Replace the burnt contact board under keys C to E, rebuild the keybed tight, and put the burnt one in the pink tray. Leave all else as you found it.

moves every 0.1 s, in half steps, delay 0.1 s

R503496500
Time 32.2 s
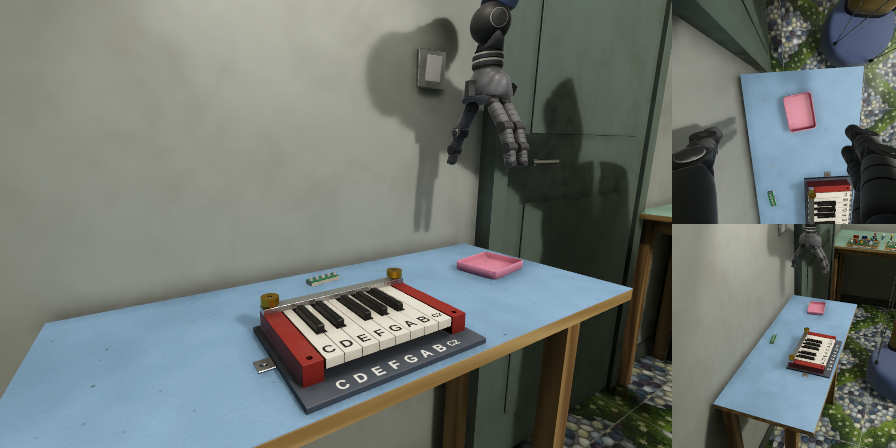C511 R577500440499600499537500407152t500408677i515590678m485590678e616377344

B501501500
B505503500
R503498497 B509505500
B514507499
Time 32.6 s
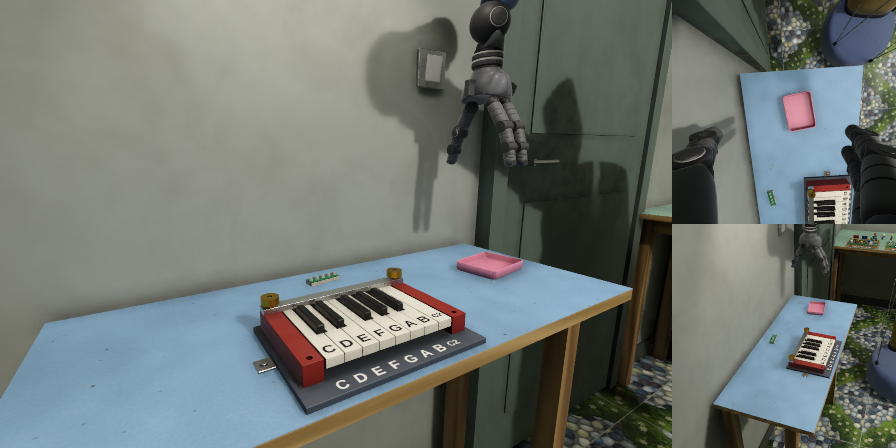C511 R575500438499600499537499407152t500408677i515590678m485590678e614377342

B519510499
B523513499
B526515499
B531517499
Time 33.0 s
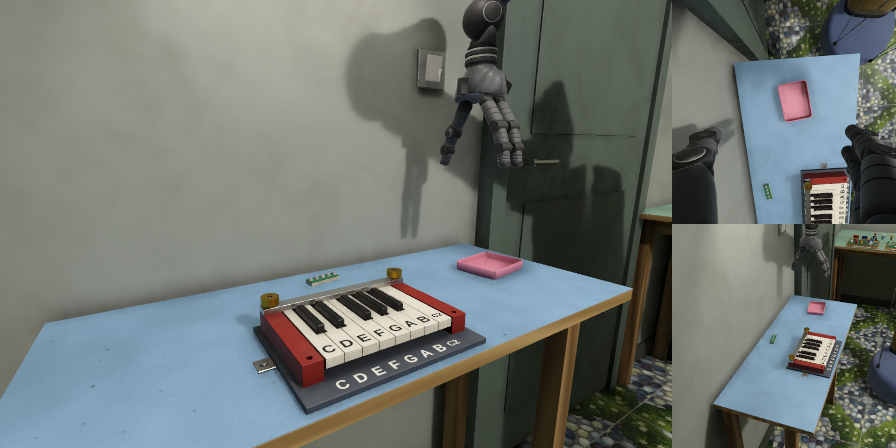C511 R568500430500600499537499407152t500408677i515590678m485590678e607377334

B535519499
B538520498
B541522498
B544524499
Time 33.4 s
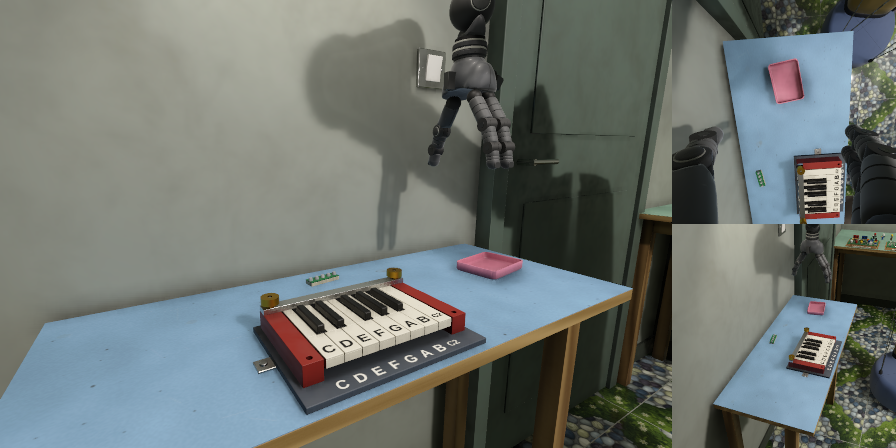C511 R556500417500600499536499407152t500408677i515590678m485590678e595377320

B546525499
B548527498
B550528498
B552528498
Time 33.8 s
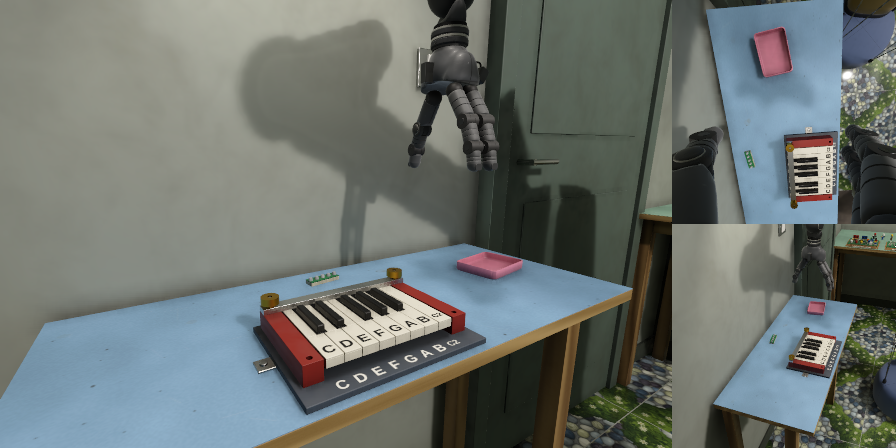C511 R539500396499600499536499407152t500408677i515590678m485590678e579377302

B553529498
B553529498
B553529498
B553529498
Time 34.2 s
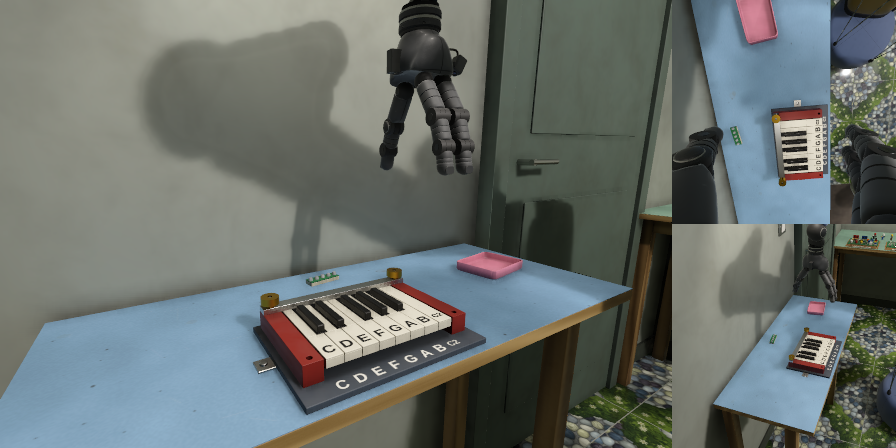C511 R522500377500600499535499406152t500408677i515590678m485590678e562377283

B552528498
B551528498
B549527498
B547526498
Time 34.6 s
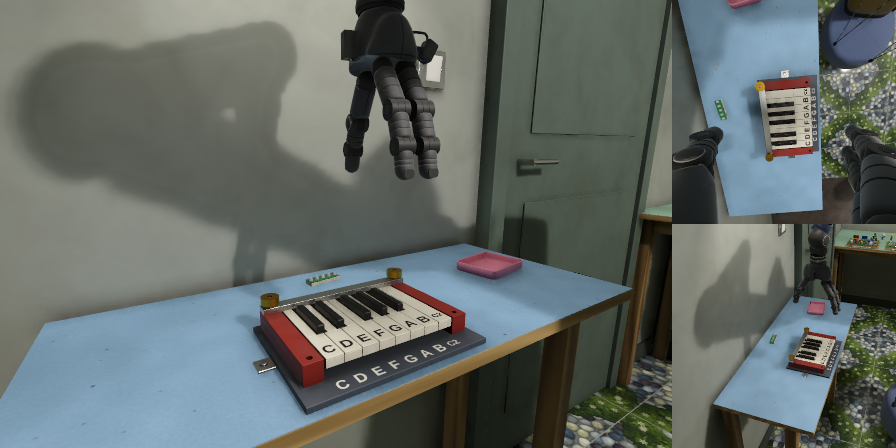C511 R508500361500600499535499406152t500408677i515590678m485590678e545377264

B544524498
B542523498
B539522499
B536520499
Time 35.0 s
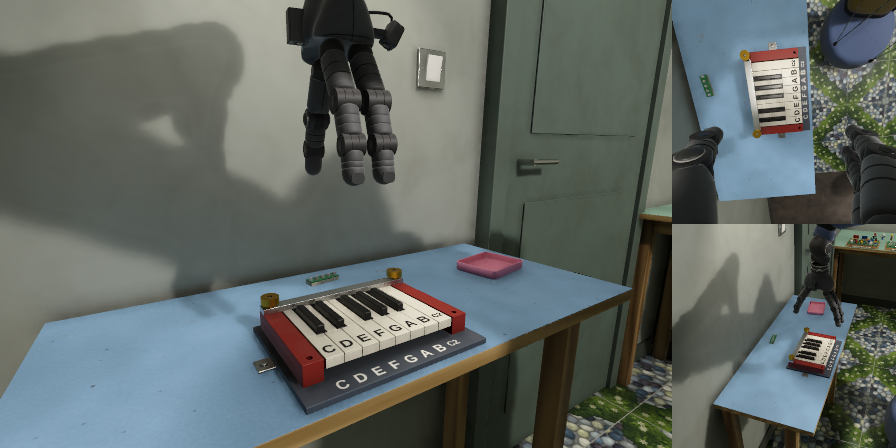C511 R493500344500600499534499406152t500408677i515590678m485590678e531377249

B532517499
B528515499
B524513499
B520511499
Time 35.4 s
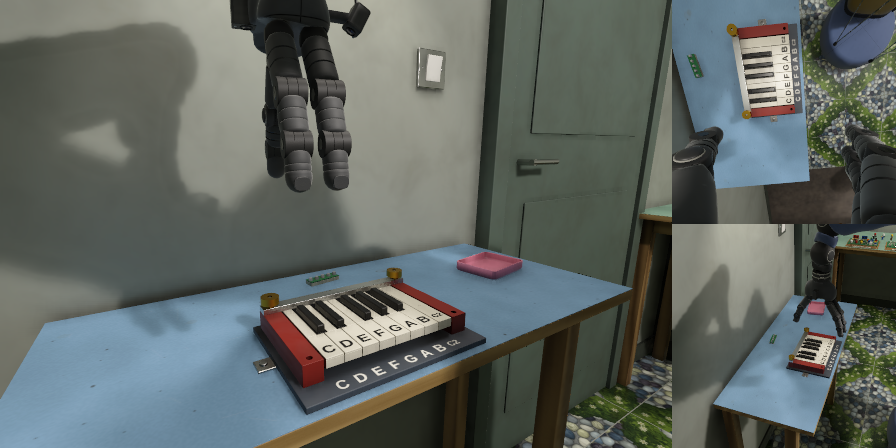C511 R485500335500600499534500406152t500408677i515590678m485590678e521377238

B516509499
B511506499
B507504500
hold
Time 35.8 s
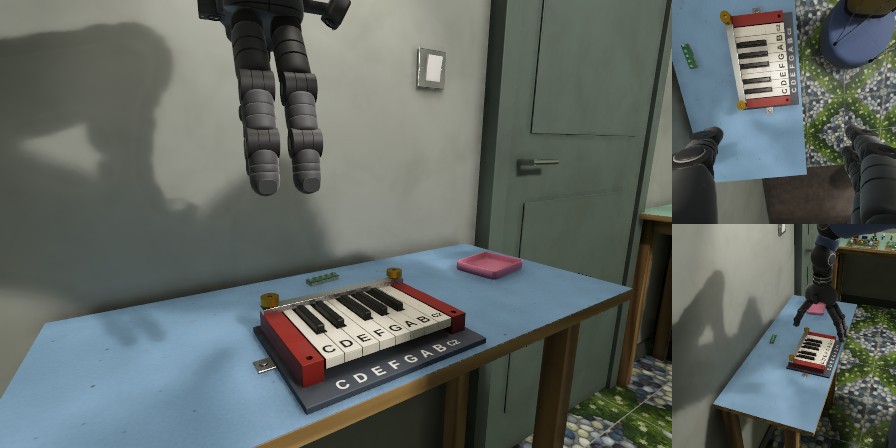C511 R481500331500600499534499406152t500408677i515590678m485590678e517377234

hold
hold
R501502506500512500500t500506500i500494500m500494500
R497510516500526500500t500512500i500488500m500488500
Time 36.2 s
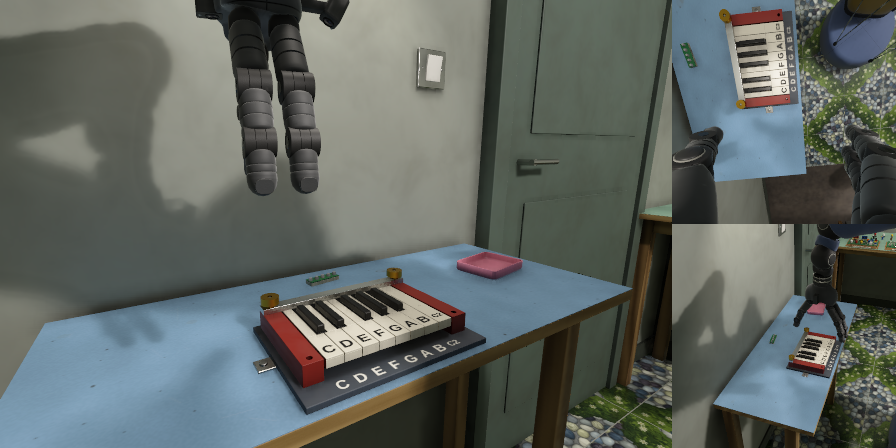C511 R481500332500600499530499405152t500409677i515589678m485589678e516377234

R495520532500548500500
R493528546502570501500t500510499i500490499m500490499
R492532558502584501500t500507499i500489499m500489499e468506564
R491536562502592501500t500506500i500489500m500489500e468504574
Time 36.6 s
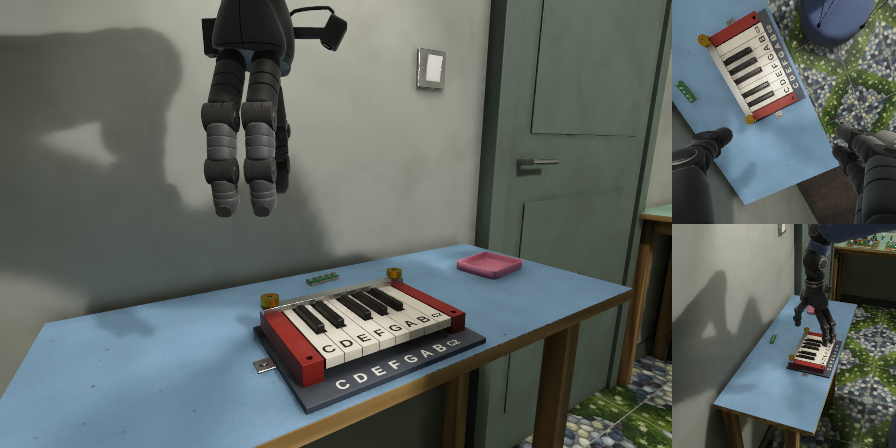C511 R479508343500600499472499404125t500424676i515572678m485572678e511378245

R489538564502594501500t500506500i500488500m500488500e467508579
R489536564503594500500t500507500i500487500m500487500e469510576
R492534558503588500500t500508500i500488500m500488500
R492530551502578501500t500508500i500488500m500488500
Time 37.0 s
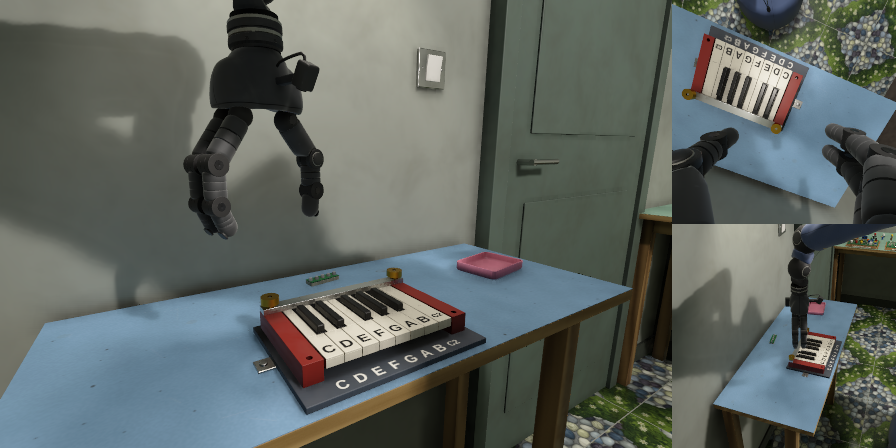C511 R476517357501600500417501444103t500432677i515558678m485558678e505379261

R495520535502556501500t500508500i500488500m500488500
R498510522502534501500t500509500i500488500m500488500
R501502508502516501500t500509500i500488500m500488500
Rt500510500i500488500m500488500
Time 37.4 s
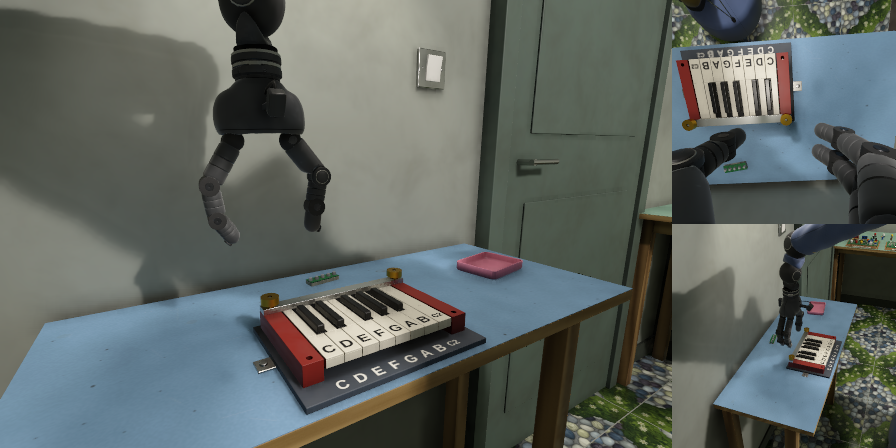C511 R475520361501600500406501465079t500443677i515544678m485544678e503379269

Rt500510500i500488500m500488500
Rt500511500i500488500m500488500
Rt500512500i500488500m500488500
Rt500512500i500495500m500495500
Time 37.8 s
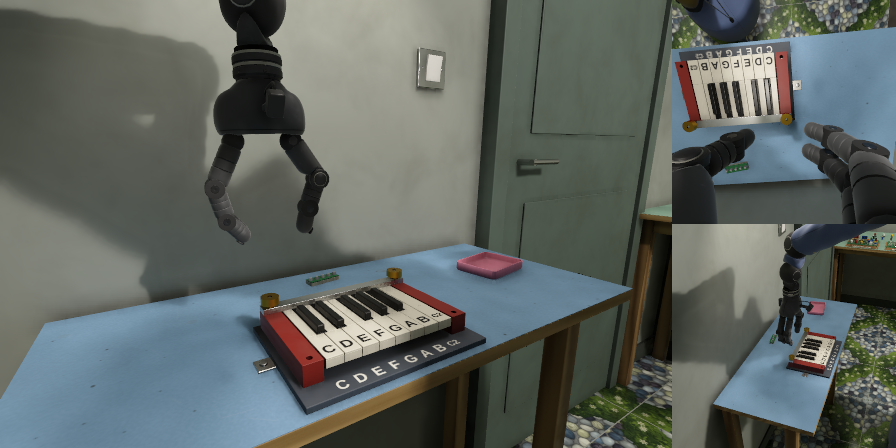C511 R475520361500600500406500465056t500454677i515532678m485532678e503379268

R504494498t500512500i500495500m500495500
R504492495t500512500i500497500m500497500
Rt500508500i500499500m500499500
Rt500506499i500493499m500493499
